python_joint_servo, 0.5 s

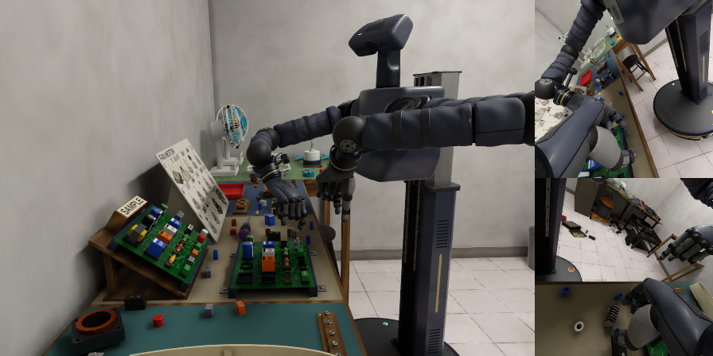R joints 76 10 -88 91 106 -67 -56, 382 108 52, 0 0 -100, -64 77 0, 27, tips 15 18 124, 15 75 125, 6 44 74, -10 40 66, -21 39 60. L joints 47 97 -51 132 124 -65 -65, 300 281 133, 0 0 -100, 6 100 0, 25, tips 15 -19 124, 15 -75 126, 6 -43 74, -10 -40 66, -21 -40 59. Torso joints 633. Base. Camera 593 1065 401, -15 -97 -21, -99 16 -3
right.servo_j([1.322, 0.182, -1.534, 1.584, 1.854, -1.166, -0.984])
right.gripper.move(0.027)
right.move_thumb(0.015, 0.018, 0.124)
right.move_index(0.015, 0.075, 0.125)
right.move_middle(0.006, 0.044, 0.074)
right.move_ring(-0.010, 0.040, 0.066)
right.move_little(-0.021, 0.039, 0.060)
left.servo_j([0.822, 1.688, -0.889, 2.307, 2.166, -1.141, -1.139])
left.gripper.move(0.025)
left.move_thumb(0.015, -0.019, 0.124)
left.move_index(0.015, -0.075, 0.126)
left.move_middle(0.006, -0.043, 0.074)
left.move_ring(-0.010, -0.040, 0.066)
left.move_little(-0.021, -0.040, 0.059)
torso.move(0.633)
base.move(0.000, 0.000, 0.000)

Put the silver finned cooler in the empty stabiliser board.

right.servo_j([1.288, 0.186, -1.552, 1.584, 1.830, -1.153, -1.011])
right.gripper.move(0.020)
right.move_thumb(0.015, 0.022, 0.124)
right.move_index(0.015, 0.071, 0.125)
left.servo_j([0.822, 1.690, -0.890, 2.307, 2.166, -1.140, -1.142])
left.move_ring(-0.010, -0.040, 0.065)
